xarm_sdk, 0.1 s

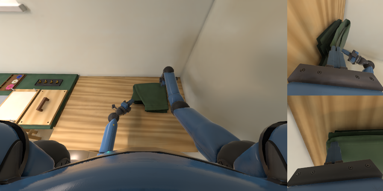R 699 -178 889, 21 2 -98, -97 -8 -21, 0. L 521 99 895, 80 -48 -34, 29 -18 94, 2. Base. Head 0 57. Camera 99 0 1639, 54 0 -84, 0 -100 0
right.set_servo_cartesian([699.4, -178.0, 889.3, -167.9, 0.1, -85.1])
right.set_gripper_position(0)
left.set_servo_cartesian([521.3, 98.8, 894.9, 110.1, -0.1, 59.0])
left.set_gripper_position(19)
base.move(0.0, 0.0, 0.0)
head.move(0.1, 57.4)

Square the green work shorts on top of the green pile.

right.set_servo_cartesian([699.2, -178.3, 886.9, -168.1, 0.0, -85.1])
left.set_servo_cartesian([521.6, 99.8, 894.4, 110.1, -0.1, 59.0])
left.set_gripper_position(154)
